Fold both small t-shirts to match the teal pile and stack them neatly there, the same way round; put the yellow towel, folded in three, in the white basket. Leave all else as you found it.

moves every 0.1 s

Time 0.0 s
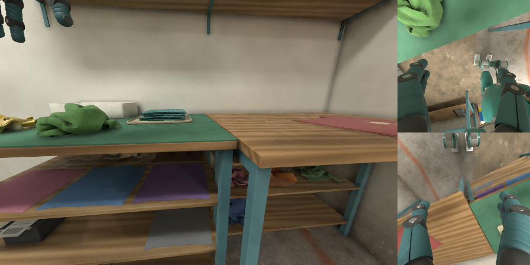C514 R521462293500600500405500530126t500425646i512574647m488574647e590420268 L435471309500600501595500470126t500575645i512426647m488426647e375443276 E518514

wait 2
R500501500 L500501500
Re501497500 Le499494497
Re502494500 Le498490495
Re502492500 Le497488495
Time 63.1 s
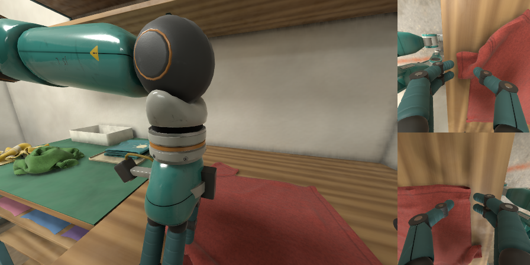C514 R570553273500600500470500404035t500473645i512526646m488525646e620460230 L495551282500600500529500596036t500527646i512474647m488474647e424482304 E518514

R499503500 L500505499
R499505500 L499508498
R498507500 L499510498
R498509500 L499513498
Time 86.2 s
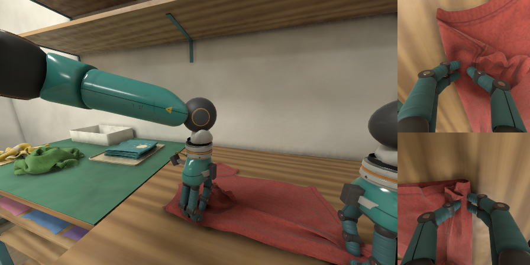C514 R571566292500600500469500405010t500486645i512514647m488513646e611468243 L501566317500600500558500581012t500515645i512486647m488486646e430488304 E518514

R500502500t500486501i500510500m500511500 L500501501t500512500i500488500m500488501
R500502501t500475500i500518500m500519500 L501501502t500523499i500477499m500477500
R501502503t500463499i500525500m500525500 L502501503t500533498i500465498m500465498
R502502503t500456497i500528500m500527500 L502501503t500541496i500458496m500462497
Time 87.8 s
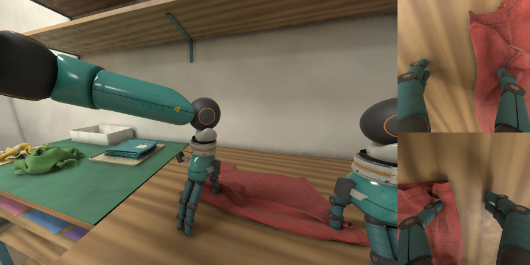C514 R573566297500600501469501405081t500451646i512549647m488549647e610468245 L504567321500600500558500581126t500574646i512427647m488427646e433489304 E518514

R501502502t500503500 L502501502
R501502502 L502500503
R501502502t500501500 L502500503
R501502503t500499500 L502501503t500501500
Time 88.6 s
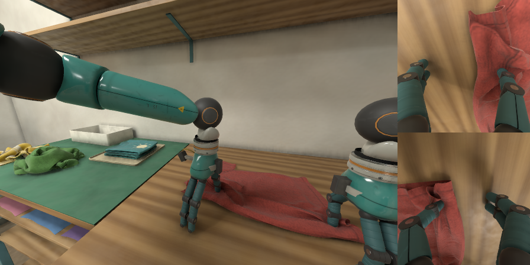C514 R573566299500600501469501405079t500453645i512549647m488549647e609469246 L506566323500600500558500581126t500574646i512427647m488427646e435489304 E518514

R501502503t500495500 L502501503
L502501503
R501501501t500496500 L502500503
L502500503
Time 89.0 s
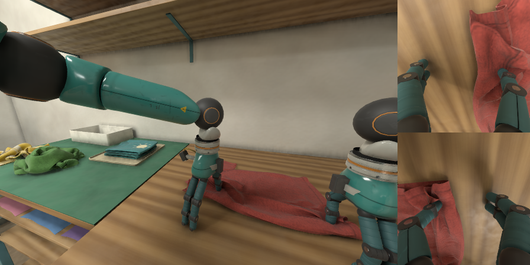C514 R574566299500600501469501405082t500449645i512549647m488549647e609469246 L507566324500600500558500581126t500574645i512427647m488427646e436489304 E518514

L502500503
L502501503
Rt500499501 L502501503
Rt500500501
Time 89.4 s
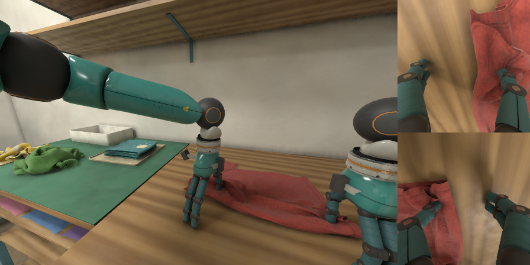C514 R574566299500600500469500405084t500448645i512549647m488549647e609469246 L507567325500600500558500581126t500574645i512427647m488427646e438489304 E518514

L502500502
L502501503
Rt500501500 L502501503
L502500503
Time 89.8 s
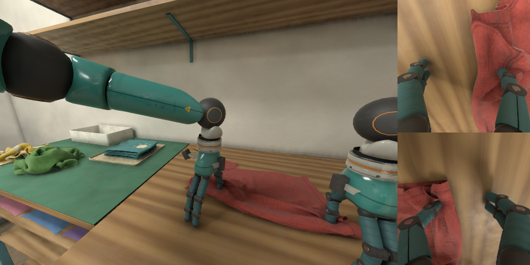C514 R574566300500600501469501405084t500448646i512549647m488549647e609469246 L508567326500600500558500581126t500574645i512427647m488427646e438489304 E518514

L502500503
R500502500t500501500 L502501503
L502501502
Rt500501500 L502500502
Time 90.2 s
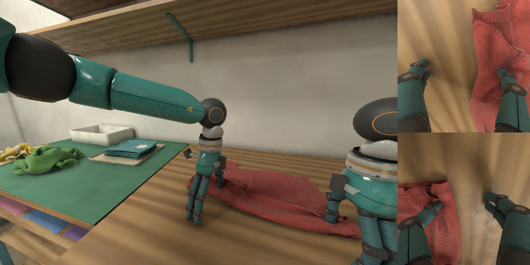C514 R574566300500600501469501405083t500449646i512549647m488549647e609469246 L509567327500600500558500581126t500574645i512427647m488427646e440490304 E518514

L502500503
Rt500502500 L502500503
Lt500500501
L501501501
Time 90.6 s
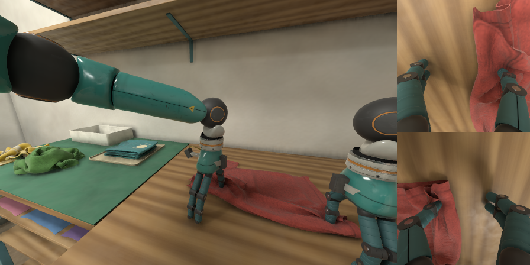C514 R574566300500600501469501405083t500449646i512549647m488549647e609469246 L509566328500600500558500581126t500575645i512427647m488427646e440490304 E518514

hold
Rt500502499 Lt500499500
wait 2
R500502500 L500502500
L500503500
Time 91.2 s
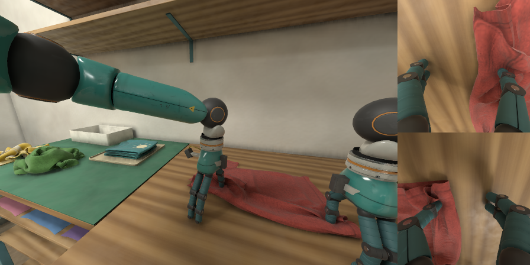C514 R574566300500600501469501405082t500450645i512549647m488549647e609469246 L510567328500600500558499581126t500574646i512427647m488427646e441490304 E518514

Rt500501501 L500503500
Rt500501501 Lt500499500
hold
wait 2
R500502498 L498502498
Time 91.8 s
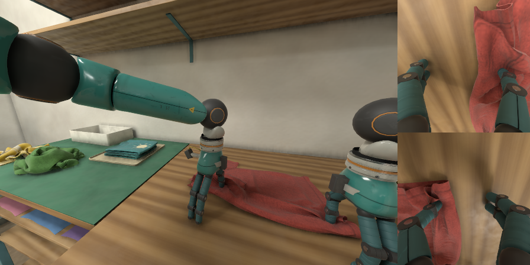C514 R574566300500600501469501405082t500450645i512549647m488549647e609469246 L510567328501600501558499581126t500575645i512427647m488427646e441490304 E518514

R499502496 L497502496
R498502494t500502501 L495502493
R498502493 L494502491
R497502491 L492501489
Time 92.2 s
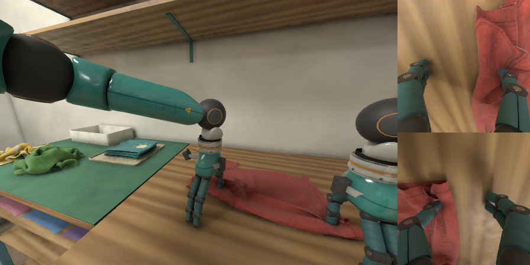C514 R573566298500600501469501405084t500448646i512549647m488549647e609469245 L508567326501600501558499581126t500576645i512427647m488427646e438490304 E518514

R497502489 L491501487t500497502
R497502488t500504500 L491501487t500496502
R497502488t500505500 L491501487
R497502488 L491502486t500495502
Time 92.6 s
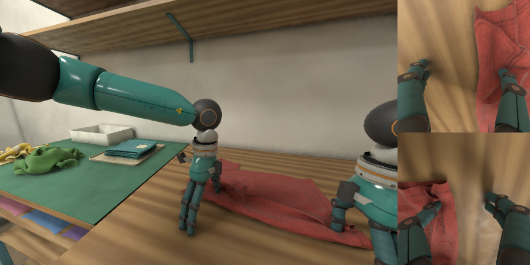C514 R572566294500600501469501405083t500449646i512549647m488549647e611468243 L505567321501600501558499581126t500576645i512427647m488427646e433489304 E518514

R497502489 L491502486
R497502489t500504500 L491502486
R497502488 L491502487t500495502
R497502488e501497499 L491502487
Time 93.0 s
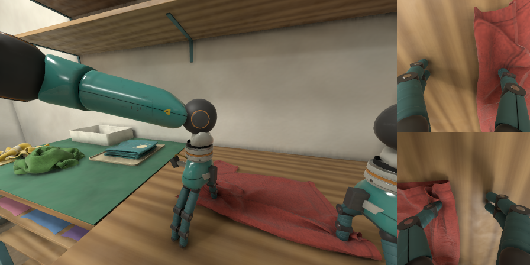C514 R571566290500600501469501405082t500450645i512549647m488549647e612468242 L502567315501600501558498581126t500575645i512427647m488427646e429489303 E518514

R497502489 L490502486
R497502489 L490502486
R497502488 L491502486
R497502488 L491502486t500495502
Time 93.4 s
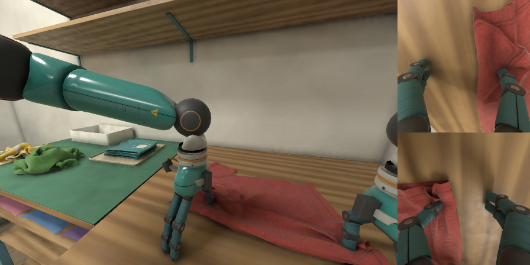C514 R569566285500600501469501405082t500450645i512549647m488549647e613466241 L498567310501600501558498581126t500575645i512427647m488427646e425489303 E518514

R497502489 L490502486
R496502489 L490502486
R497502488 L490502487t500495501
R497502488t500502501 L491502486
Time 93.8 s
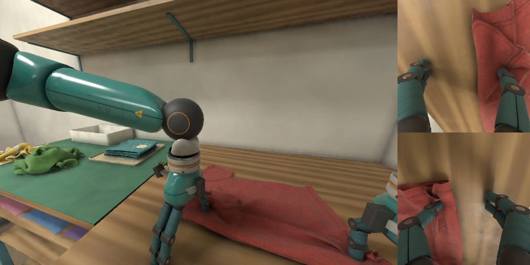C514 R568566281500600501470501405082t500450645i512549647m488549647e614466240 L495567304501600501558498581126t500574646i512427647m488427646e421489302 E518514

R497501488 L491502486t500495501
R498501490 L491502488
R498502491 L492502490
R498502493t500503500 L494502492
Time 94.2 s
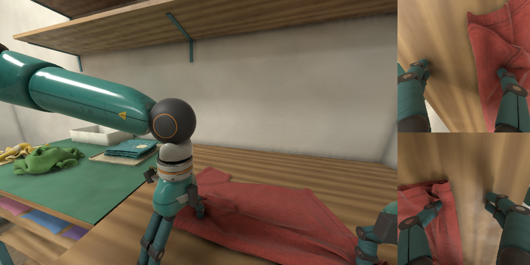C514 R567566278500600501469501405082t500450646i512549647m488549647e615465239 L492567299501600501558498581126t500573645i512427647m488427646e418489302 E518514

R499502495 L495502494
R500502497
R500502498 Lt500497502
hold
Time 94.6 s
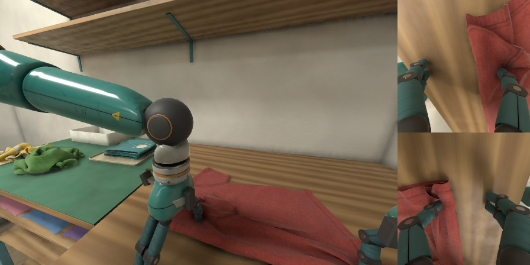C514 R566566276500600501470501405082t500450646i512549647m488549647e615465238 L491567298501600501558498581126t500574645i512427647m488427646e418489301 E518514

hold
Lt500497501
L499502500
Rt500503500
Rt500500499i500503500m500503500 Lt500498501i500499500m500499501
R500498499t500490500i500511500m500511500 L499498500
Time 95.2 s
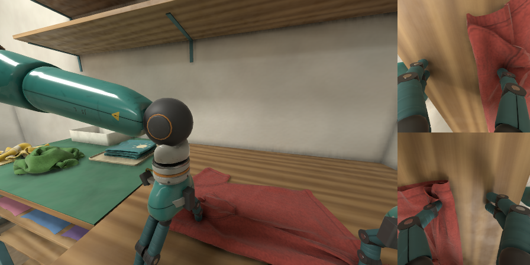C514 R566566276500600501470501405084t500449645i512550647m488550647e615465238 L491567298501600501558499581126t500574646i512426647m488426646e418489301 E518514

R500492499t500478500i500518500m500519500 L499492500t500499501
R500484500t500474499i500521500m500519501 L500484501m500501500
R500479500m500512500 L501478502t500501500e501484502
R500479500500501500500t500494499i500508499m500508499 L501479503500502501500t500502499
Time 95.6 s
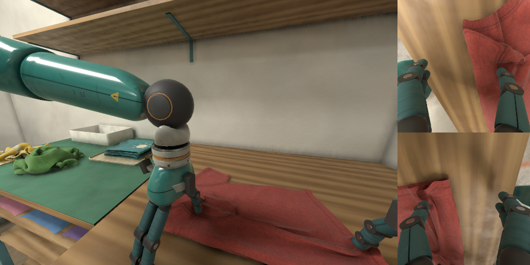C514 R566559276500600500469501405126t500423645i512573647m488570647e616462237 L491559298500600501559499581126t500573646i512426647m488427647e417485302 E518514

R500481500500503500500t500499500e500486496 L501482504500504501500
R497486502500508500500t500502501 L503488508499508500500
R493490504501513500500 L505492512499513500500
R488493506502515500500 L507495517500516500500
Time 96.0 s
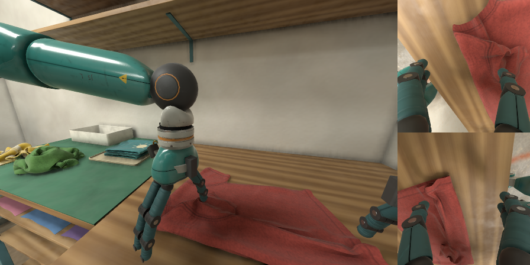C514 R564553277500600502456502410126t500425645i512574646m488574646e615457236 L492554302500600500570500572126t500575646i512426647m488426647e418481303 E518514

R484495508502516500500 L509497521500517500500
R480496510502516500500 L511497525500517500500
R477496512502516501500 L512497528500516500500
R475496513503516501500 L512498529500516500500
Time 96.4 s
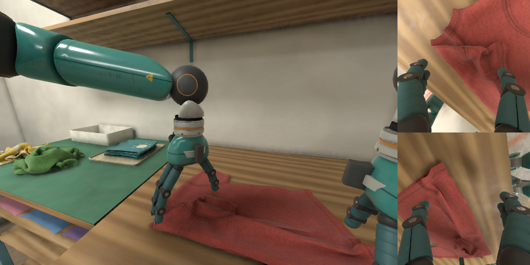C514 R555551282500600505436504423126t500425646i512574646m488574646e611458241 L497553313500600500585500552126t500575646i512426647m488426647e423480304 E518514

R473497514502516500500e479498520 L513498529500517500500
R472497515502516500500 L513498528500517499500
R471497515502516500500 L513498528501517499500
R473500514502516500500 L511502524500517500500
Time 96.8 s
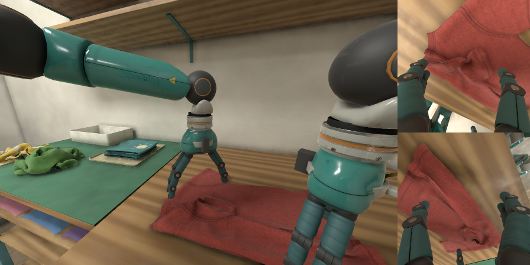C514 R543550288502600507420506441126t500425646i512574646m488574646e602458250 L502553325500600500596500530126t500575646i512426647m488426647e431480304 E518514

R474499515503516500500 L511500522500517500500
R475499514503516501500 L509499518501515500500
R476500513503516502500 L508500514502512500500
R476502514503516502500 L507501512502509500500
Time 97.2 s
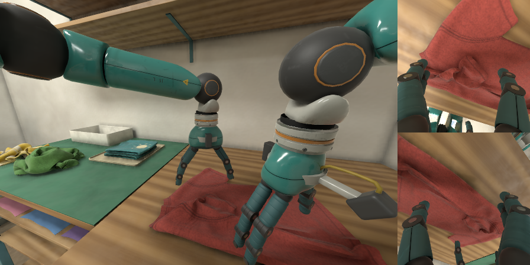C514 R533550294503599511408507462126t500425646i512574646m488574646e593460257 L506553332500600501600500509126t500575646i512426647m488426647e437481305 E518514

R474502515503516502500e476503515 L507502511502508500500
R472503516503516502500e475504514 L506503510502508500500
R472504517503516503500e475507513 L506505510502507500500
R473504517503516503500 L506504510502507500500
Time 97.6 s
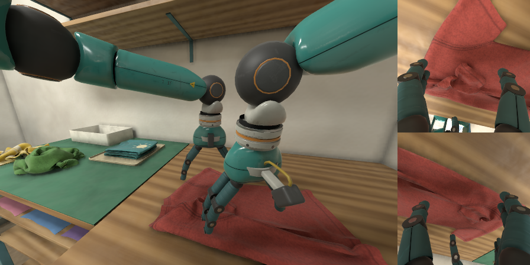C514 R521551301502599515401505485126t500425646i512574646m488574646e582462263 L509554337500600504600500498126t500575646i512426647m488426647e441481305 E518514

R474506516503516502500 L506506508502507500500
R475506515503516502500 L505506508502507500500
R477507514503516503500 L505507507502507500500
R482508512503516503500 L504508505502508500500
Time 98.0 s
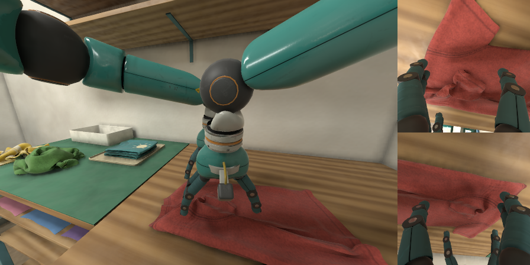C514 R511554308503598518400501510126t500425646i512574646m488574646e572466267 L511556340500600506599501487126t500575646i512426647m488426647e445483304 E518514

R486509509503516502500 L503509504502507500500
R490510506503514502500e487506503 L502510502502506500500
R494513503502511502500e492506502 L501513501502505500500
R498516501501507501500 L500516501501503500500
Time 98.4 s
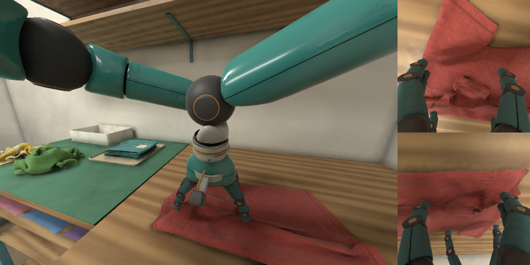C514 R507559310504598520404498529126t500425646i512574646m488574646e566469268 L512561341501600509598501479126t500575646i512426647m488426647e446485304 E518514

R500520499 L500519500
R501518500 L500516500
R500515500 L500513500
R500509500 L500507500
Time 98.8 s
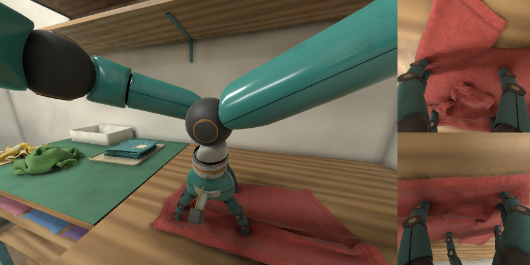C514 R507566310504598520405498530126t500425646i512574646m488574646e564475269 L512567341501600509598501479126t500575645i512426647m488426646e447489303 E518514

L500504500
R500501500 L500504500500500501500
hold
hold
R500501499
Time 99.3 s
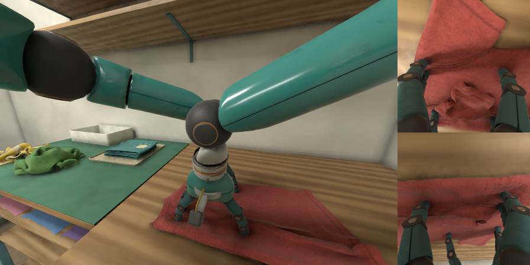C514 R507566310504598520405498530126t500425645i512574646m488574646e564475269 L512567342501600509598501479126t500576645i512426647m488426646e447489303 E518514

R500501498i500500501
R499501497 L500504500
R499501496500499500500i500499501 Lm500501501
R498501494500498501500 Lt500499501
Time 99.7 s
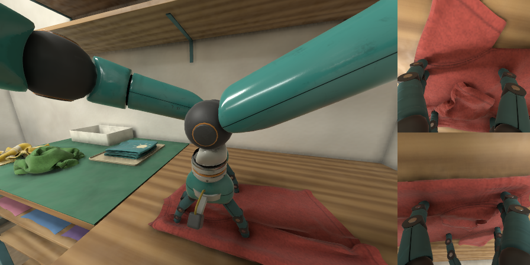C514 R507566309504598520404498529126t500424645i512575647m488574646e565475269 L512567342501600509598501479126t500576645i512426647m488425646e447489304 E518514

R498501493500497501500
R498501493500497500500i500498500 Lm500502501
R498501493500497500500
R498501492500496500500
